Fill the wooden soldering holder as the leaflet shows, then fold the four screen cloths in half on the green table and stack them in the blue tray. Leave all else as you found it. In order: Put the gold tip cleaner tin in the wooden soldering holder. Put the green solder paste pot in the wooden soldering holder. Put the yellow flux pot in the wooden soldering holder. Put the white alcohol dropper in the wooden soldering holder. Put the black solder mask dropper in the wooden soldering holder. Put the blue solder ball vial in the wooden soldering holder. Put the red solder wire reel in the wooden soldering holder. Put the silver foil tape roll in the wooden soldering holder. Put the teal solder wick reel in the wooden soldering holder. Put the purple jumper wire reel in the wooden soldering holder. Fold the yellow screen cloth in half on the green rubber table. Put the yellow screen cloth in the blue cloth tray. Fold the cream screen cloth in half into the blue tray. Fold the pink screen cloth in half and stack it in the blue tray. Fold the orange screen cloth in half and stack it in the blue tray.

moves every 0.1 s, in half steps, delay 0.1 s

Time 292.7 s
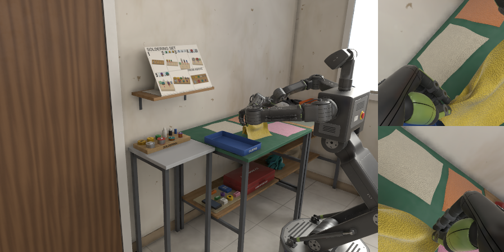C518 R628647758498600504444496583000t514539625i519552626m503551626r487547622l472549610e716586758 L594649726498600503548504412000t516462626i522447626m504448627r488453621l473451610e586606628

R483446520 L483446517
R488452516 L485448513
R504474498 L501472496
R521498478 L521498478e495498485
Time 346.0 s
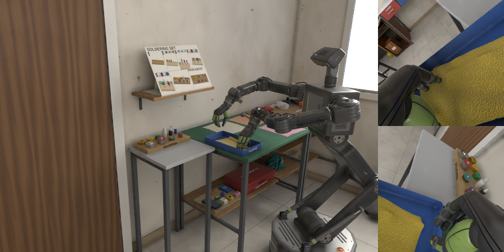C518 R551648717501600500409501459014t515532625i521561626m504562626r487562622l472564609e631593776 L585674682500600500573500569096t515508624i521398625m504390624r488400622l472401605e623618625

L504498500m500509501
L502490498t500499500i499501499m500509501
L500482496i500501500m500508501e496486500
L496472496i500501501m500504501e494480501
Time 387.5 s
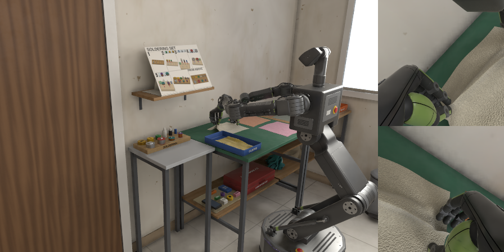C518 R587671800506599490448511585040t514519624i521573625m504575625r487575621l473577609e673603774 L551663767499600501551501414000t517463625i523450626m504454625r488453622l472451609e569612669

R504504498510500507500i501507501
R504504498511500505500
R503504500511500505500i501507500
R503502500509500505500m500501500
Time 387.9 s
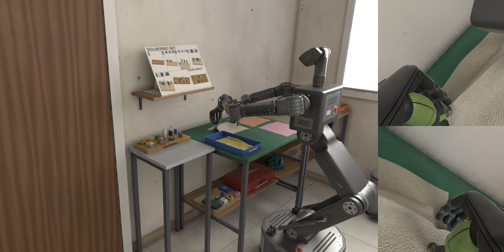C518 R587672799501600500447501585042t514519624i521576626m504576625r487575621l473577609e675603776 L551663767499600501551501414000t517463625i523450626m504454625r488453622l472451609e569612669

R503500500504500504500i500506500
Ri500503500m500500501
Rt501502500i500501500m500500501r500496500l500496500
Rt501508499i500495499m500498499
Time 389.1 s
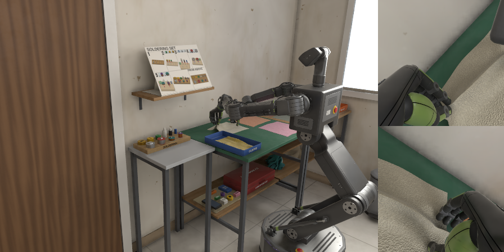C518 R587672800500600501447499585034t515523624i521571626m504572626r487573621l472574609e676603776 L551663767499600501551501414000t517463625i523450626m504454625r488453622l472451609e569612669

R501500499i500494500m500494500r500496500l500495500
R501502499t500504500i500494499m500494499r500496500l500495500
Ri500494499m500494499r500496500l500495500
Rt500504500i500494500m500494500r500496500l500495500
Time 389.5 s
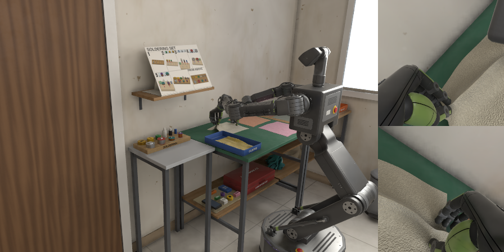C518 R587672800500600501447499585024t515526624i521564625m504567625r487568621l472568609e675603776 L551663767499600501551501414000t517463625i523450626m504454625r488453622l472451609e569612669

Rt500504500m500495500r500496500l500495500
Rt500504500i500495500m500495500r500496500l500495500
Rt500505500i500494500m500494500r500496500l500495500
Rt500505500i500493500m500495500r500496500l500495500
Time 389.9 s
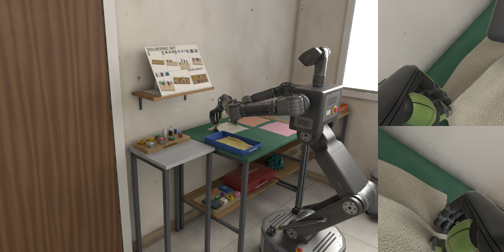C518 R587672800500600501447499585015t515531624i521561626m504560626r487563621l472562609e675603776 L551663767499600501551501414000t517463625i523450626m504454625r488453622l472451609e569612669

Rt500505500i500492499m500494500r500496500l501495500
R504502496t500505500i500497499m500494500r500496500l501494500
Rt500505500m500494500r500496500l500495500
Rt500505500m500494500r500496500l500495500
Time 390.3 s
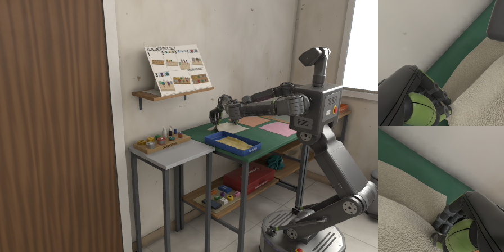C518 R587672800499600501447499585004t515537625i521558626m504554626r487558621l472555609e675603776 L551663767499600501551501414000t517463625i523450626m504454625r488453622l472451609e569612669

Rt500505500m500494499r500496500l500495500
Rt500506500m500498499r500495500l500496500
R503502497t500507499r500495500
Rt500508499r500495500
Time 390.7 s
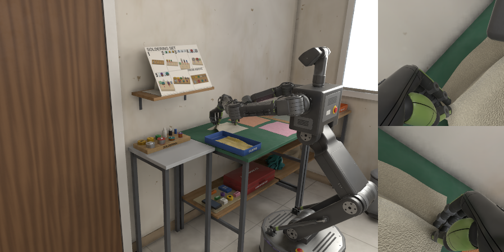C518 R587672800500600501447499585001t515540626i521558626m504553626r487552621l472550609e675603776 L551663767499600501551501414000t517463625i523450626m504454625r488453622l472451609e569612669

Rt500506498i500496499m500496499r500495500
Rt501512495i499492497m500494497
Rt501519492i499489496m501492496
Rt502521491i499490496m501492496r500499500
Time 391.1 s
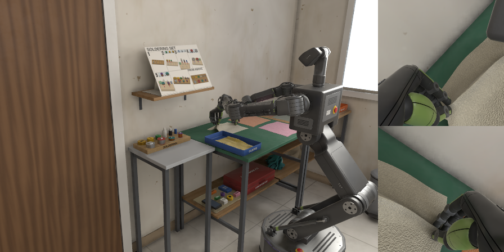C518 R587672800500600501447499585000t515540625i521556625m504553626r487547622l472549609e675603776 L551663767499600501551501414000t517463625i523450626m504454625r488453622l472451609e569612669

Rt502520492
Rt502520492
R501500499
R500500500
hold
R500502500
hold
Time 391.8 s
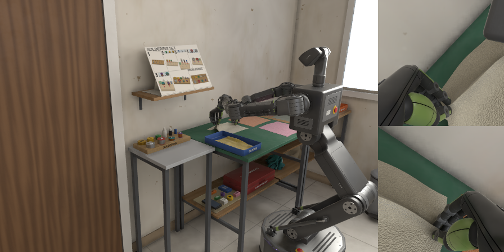C518 R587672800500600501447499585000t515540625i521556625m504553626r487547622l472549609e675603776 L551663767499600501551501414000t517463625i523450626m504454625r488453622l472451609e569612669

R500500500
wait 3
R501498499
hold
R501500499
R501500499
hold
hold
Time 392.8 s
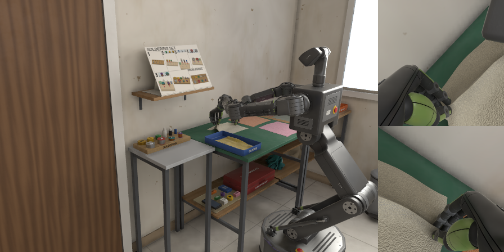C518 R587672800500600501447499585000t515540625i521556625m504553626r487547622l472549609e675603776 L551663767499600501551501414000t517463625i523450626m504454625r488453622l472451609e569612669

hold
R501494499
R503488500 L501496499
R504480501
R506476500501502501500 L503494497501502501500
R507474498 L503494497
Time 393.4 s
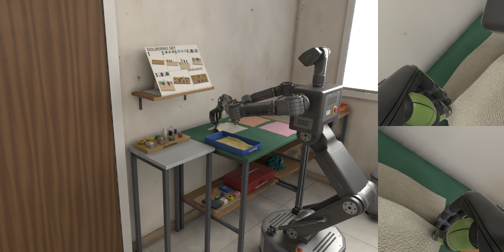C518 R587669800500600501448499585000t515540625i521556625m504553626r487547622l472549609e676601777 L551663767499600502550502414000t517463625i523450626m504454625r488453622l472451609e568612668

R506472500 L503494500500502500500
R504472498 L503494500500502500500
R504474498 Le500492503
R506474500 L501494499500502500500
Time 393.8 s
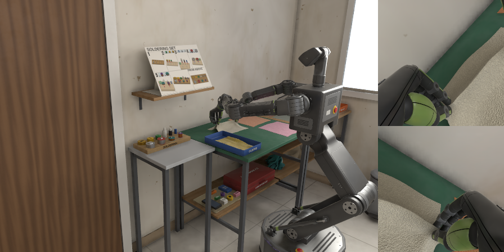C518 R588664800499600501448499585000t515540625i521556625m504553626r487547622l472549609e677598778 L551662767499600502549502413000t517463625i523450626m504454625r488453622l472451609e568612668

R506474500
R506480500 L503496497
R503486500
hold
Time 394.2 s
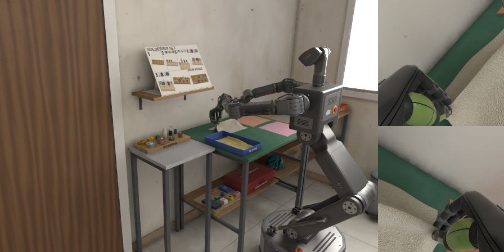C518 R588660801499600501448499585000t515540625i521556625m504553626r487547622l472549609e678596778 L551661767499600502549502413000t517463625i523450626m504454625r488453622l472451609e568611668

R501496499
hold
hold
R504488498 L503488497
R504476498 L503478497500502500500
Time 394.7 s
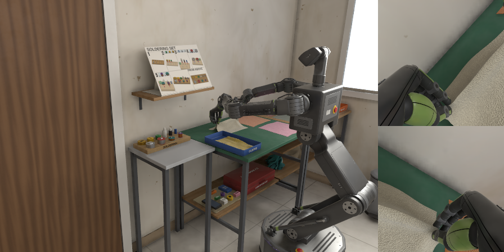C518 R589658801499600501448499585000t515540625i521556625m504553626r487547622l472549609e679595779 L552660767499600502548502413000t517463625i523450626m504454625r488453622l472451609e568611668

R504466498 L503468497
R504460496 L503462497
R506458497 L503458497497500500500
R504456498499498501500 L504456496
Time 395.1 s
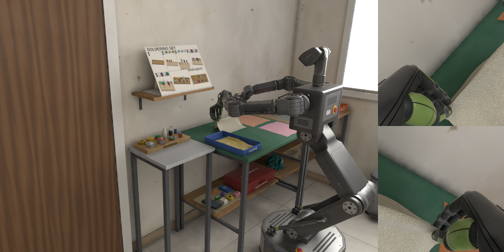C518 R589651800499600501448498585000t515540625i521556625m504553626r487547622l472549609e680591779 L552654767499600501548501412000t517463625i523450626m504454625r488453622l472451609e567607668

R506458497 L504456496
R506458497 L503458494
R506458497 L501458496
R504458498499500499500 L501458496
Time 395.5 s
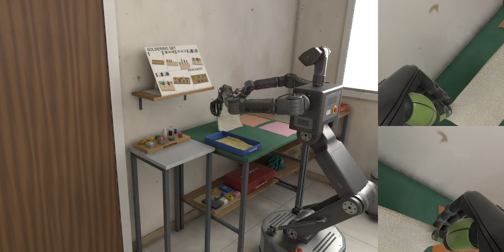C518 R590642800499600501447499585000t515540625i521556625m504553626r487547622l472549609e681587779 L552645766499600500548501412000t517463625i523450626m504454625r488453622l472451609e567603668

R504466498 L503466497
R503478497 L503478497
R504488498 L503488497
hold
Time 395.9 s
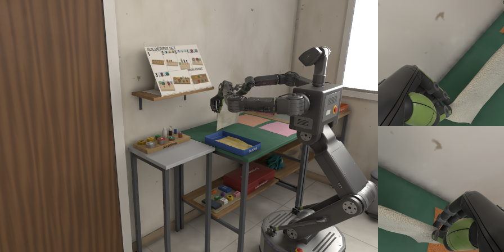C518 R590637799499600500447500585000t515540625i521556625m504553626r487547622l472549609e682585779 L552640766499600500548501412000t517463625i523450626m504454625r488453622l472451609e567601668

hold
R501498499
hold
hold
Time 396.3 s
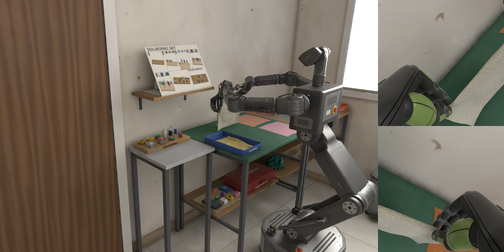C518 R590637799499600500447500585000t515540625i521556625m504553626r487547622l472549609e682585779 L552640766499600500548501412000t517463625i523450626m504454625r488453622l472451609e567601668

hold
hold
hold
hold
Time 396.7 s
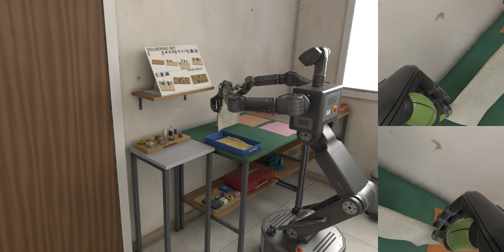C518 R590637799499600500447500585000t515540625i521556625m504553626r487547622l472549609e682585779 L552640766499600500548501412000t517463625i523450626m504454625r488453622l472451609e567601668

hold
hold
hold
hold
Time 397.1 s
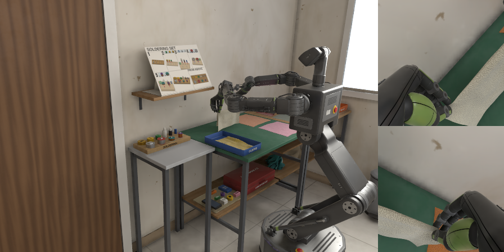C518 R590637799499600500447500585000t515540625i521556625m504553626r487547622l472549609e682585779 L552640766499600500548501412000t517463625i523450626m504454625r488453622l472451609e567601668

hold
hold
hold
R507500496 L506500494499500499500
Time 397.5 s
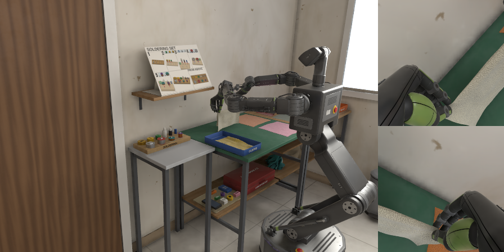C518 R590637799499600500447500585000t515540625i521556625m504553626r487547622l472549609e682585779 L552640766499600500548501412000t517463625i523450626m504454625r488453622l472451609e567601668

R511504488 L511504488
R517510483 L517510483e494504486
R521516478 L521516478e491502480
R523522475 L523520475e491508478
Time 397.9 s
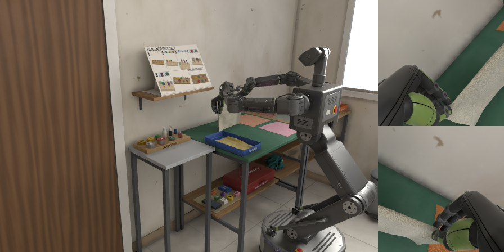C518 R593640796499600500447500585000t515540625i521556625m504553626r487547622l472549609e684585781 L555642763500600500548500412000t517463625i523450626m504454625r488453622l472451609e565602665

R523524475 L523524475e494518480
R523524475 L523526475e494516480
R523526475 L521526475e495518482
R523526475 L523528475e495518479
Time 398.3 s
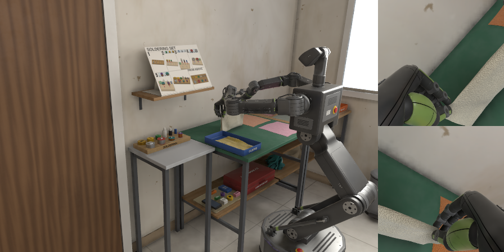C518 R598646791499600500447500585000t515540625i521556625m504553626r487547622l472549609e688587782 L560648758500600500548500412000t517463625i523450626m504454625r488453622l472451609e564605660

R523524475 L523524475
R525528474 L523528475
R523526475 L522526474
R523526475 L523526475
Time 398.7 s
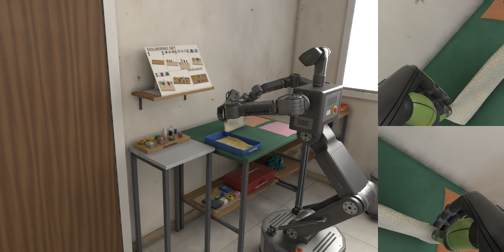C518 R602652786499600500447499585000t515540625i521556625m504553626r487547622l472549609e690589784 L565654753500600500548500412000t517463625i523450626m504454625r488453622l472451609e563609655

R522526477 L522524477
R523526475 L521526475
R523526475 L522528474
R523526475 L523526475
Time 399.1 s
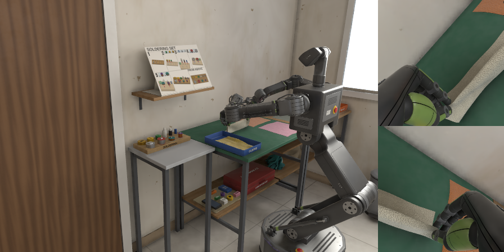C518 R607659780499600500447499585000t515540625i521556625m504553626r487547622l472549609e692592784 L570661747500600500548500412000t517463625i523450626m504454625r488453622l472451609e562612651

R523526475 L523526475
R523526475 L523526475
R523526475 L522526474
R523524475 L521526475
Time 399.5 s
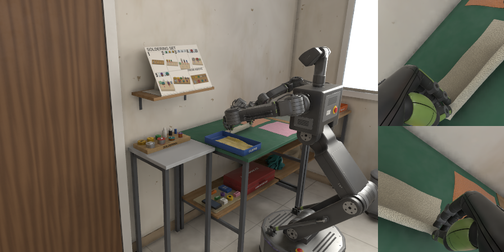C518 R612664776499600500447499585000t515540625i521556625m504553626r487547622l472549609e694595785 L574666742500600500548500412000t517463625i523450626m504454625r488453622l472451609e562615647

R523524475 L522526477
R521520478 L521518478e500506489
R517512483 L518512481e498500490
R512506487 L512506487
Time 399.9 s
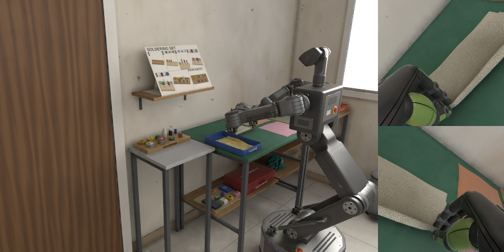C518 R616669771499600500447499585000t515540625i521556625m504553626r487547622l472549609e694597785 L578671738500600500548500412000t517463625i523450626m504454625r488453622l472451609e562617644

R508504491 L510504490
R506502494
hold
hold
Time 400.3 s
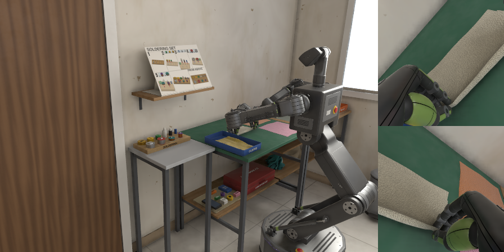C518 R617670770499600500447500585000t515540625i521556625m504553626r487547622l472549609e695598785 L579672737500600500548500412000t517463625i523450626m504454625r488453622l472451609e562618644

R503484500 L500486500
R500470500499500499500 L500474500
R499460501 L500460500
R499452501 L500452500
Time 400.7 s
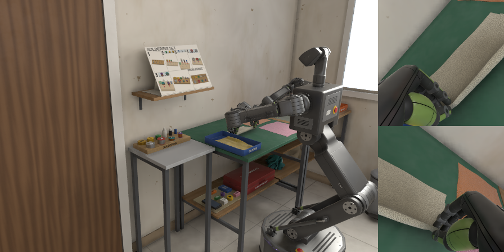C518 R616665770500600500447500585000t515540625i521556625m504553626r487547622l472549609e695595785 L579667737500600500548500412000t517463625i523450626m504454625r488453622l472451609e562616644

R499448501 L500448500
R499446501 L501446501
R499448501 L501446501
R500448503 L501448501
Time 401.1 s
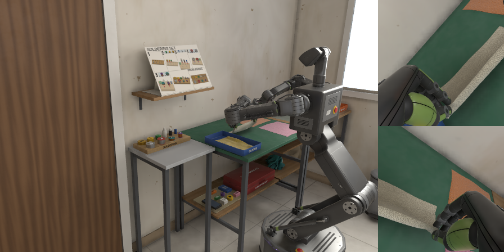C518 R616654771500600500447500585000t515540625i521556625m504553626r487547622l472549609e696589785 L579656737500600500548500412000t517463625i523450626m504454625r488453622l472451609e561611645

R500446503 L499448501
R500448500 L500448500e496470504
R497448500 L500448500
R500450503 L501448501
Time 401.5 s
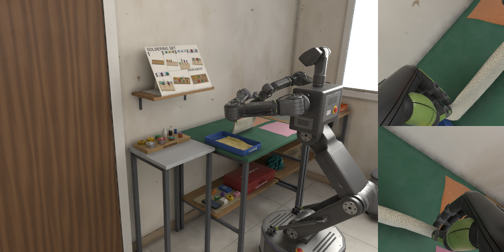C518 R615643771500600500447500585000t515540625i521556625m504553626r487547622l472549609e697584785 L578645738500600500548500412000t517463625i523450626m504454625r488453622l472451609e560605646

R503452506501496499500 L509452503500496500500
R507460513500492500500 L518460501500490500500
R513470521500486500500 L534470499503484500500
R519476526500480500500 L547476500501478501500
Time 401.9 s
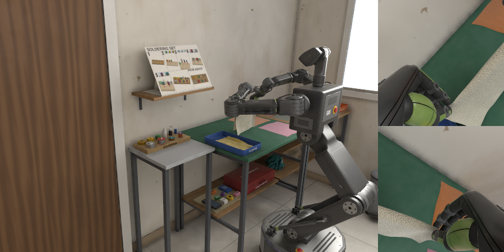C518 R617635774501600500442501582000t515540625i521556625m504553626r487547622l472549609e702580785 L582637738500600500554500416000t517463625i523450626m504454625r488453622l472451609e560601649

R520480528500476500500 L552478500500476500500
R520482528499476501500 L554480502500476500500
R519482526499478501500 L554482502500474500500
R518482525500478500500 L555482503500474500500e520478560
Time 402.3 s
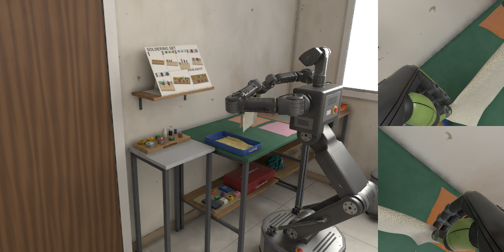C518 R621631780500600500429501570000t515541625i521556625m504553626r487547622l472549609e712581787 L593633739500600500569500427000t517463625i523450626m504454625r488453622l472451609e563599661

R518482522500476500500e538496500 L555482503500476500500e524466559
R518480522501476501500 L554482504500476500500e528458557
R516480524501478501500 L554480504500474500500e532446556
R516484521500478500500 L554482504500476500500e537440551
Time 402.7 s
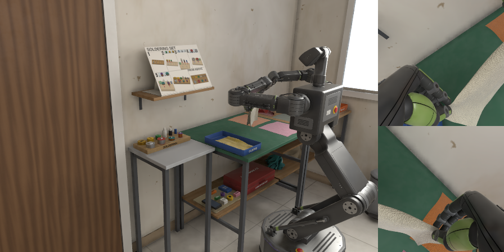C518 R624627786500600500418500557000t515541625i521556625m504553626r487547622l472549609e721581787 L605629740500600500581500441000t516463625i523450626m504454625r488453622l472451609e570590673

R513484515500482500500 L543484505500480500500e532448539
R507488510500488500500 L528490502500486500500e525466526
R501492501500494500500 L513494498
hold
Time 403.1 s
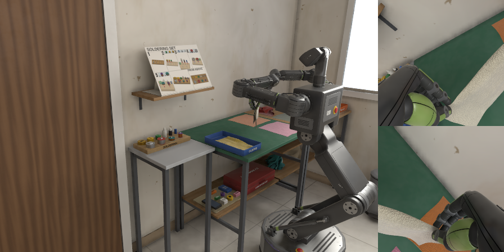C518 R626625789500600500412500548000t515541625i521556625m504553626r487547622l472549609e724581787 L612627741499600500587501450000t516463625i523450626m504454625r488453622l472451609e575582679

hold
R500498497
hold
hold
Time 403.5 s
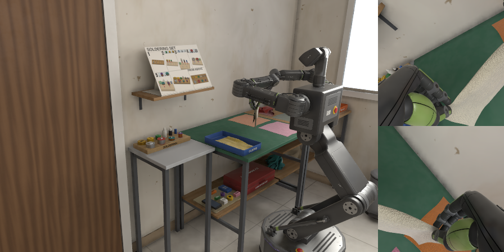C518 R626625789500600500412500548000t515541625i521556625m504553626r487547622l472549609e724581787 L612627741500600500587500450000t516463625i523450626m504454625r488453622l472451609e575582679

hold
hold
L500498497
B500500501
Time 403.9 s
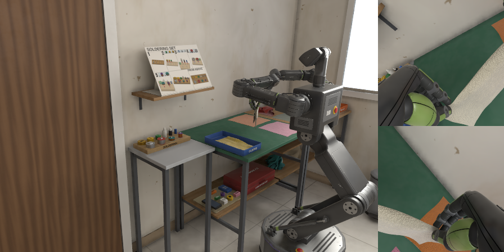C518 R626625789500600500413500548000t515541625i521556625m504553626r487547622l472549609e724581787 L612627741500600500587500450000t516463625i523450626m504454625r488453622l472451609e575582679

B499500507
B498499518
B496499529
B495498538
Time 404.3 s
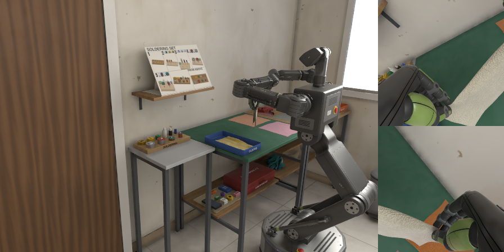C518 R621625786500600500410500544000t515541625i521556625m504553626r487547622l472549609e719581788 L609627737500600500589500454000t516463625i523450626m504454625r488453622l472451609e575582674

B494498547
B494497555
B493497563
B492497568
